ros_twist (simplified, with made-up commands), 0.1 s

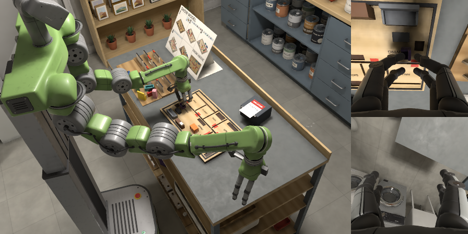R 624 -466 298, 0 0 -100, 76 64 0, 126, tips 18 -74 147, 18 74 147, -18 74 147, -18 -74 147. L 537 260 64, 0 0 -100, -33 94 0, 18, tips 18 16 147, 18 -18 147, -18 -17 147, -18 17 147. Base. Camera 327 -1055 1353, 8 68 -73, 97 -21 -10

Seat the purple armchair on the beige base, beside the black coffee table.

right_twist: {linear: {x: 0.000, y: 0.000, z: 0.000}, angular: {x: 0.00, y: 0.00, z: 0.00}}
right_gripper: {position: 0.126}
right_thumb: {thumb_x: 0.000, thumb_y: 0.000, thumb_z: 0.000}
right_index: {index_x: 0.000, index_y: 0.000, index_z: 0.000}
right_middle: {middle_x: 0.000, middle_y: 0.000, middle_z: 0.000}
right_ring: {ring_x: 0.000, ring_y: 0.000, ring_z: 0.000}
left_twist: {linear: {x: 0.002, y: 0.001, z: -0.021}, angular: {x: 0.00, y: 0.00, z: 0.00}}
left_gripper: {position: 0.018}
left_thumb: {thumb_x: 0.000, thumb_y: 0.000, thumb_z: 0.000}
left_index: {index_x: 0.000, index_y: 0.000, index_z: 0.000}
left_middle: {middle_x: 0.000, middle_y: 0.000, middle_z: 0.000}
left_ring: {ring_x: 0.000, ring_y: 0.000, ring_z: 0.000}
cmd_vel: {linear: {x: 0.000, y: 0.000}, angular: {z: 0.00}}
